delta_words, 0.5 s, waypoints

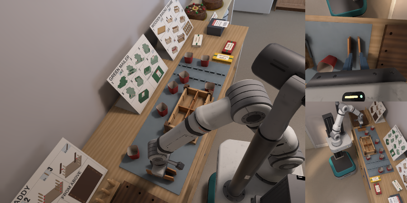R -92 939 322, 0 100 1, -33 1 -94, 19. Base. Camera 1033, -12 79 61, 99 15 0

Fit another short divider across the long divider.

R left 6 down 5 near 11 tipnear 1 B500500500
